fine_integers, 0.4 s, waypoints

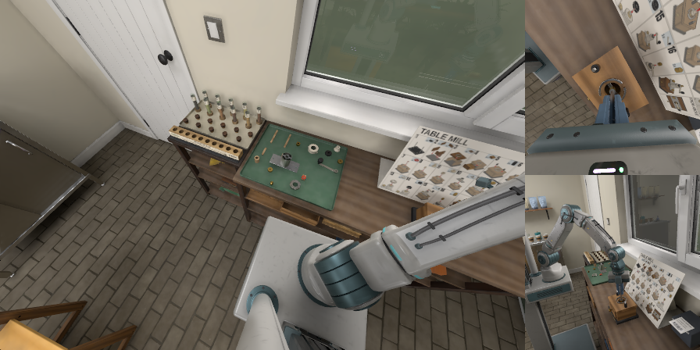R 401 -433 141, 0 1 -100, 87 -50 0, 7. Base. Camera -14 173 754, 47 18 -87, 35 -94 0
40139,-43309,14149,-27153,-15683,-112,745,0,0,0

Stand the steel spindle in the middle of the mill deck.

40039,-43352,13638,-27171,-15653,-113,4045,2,-2,-2
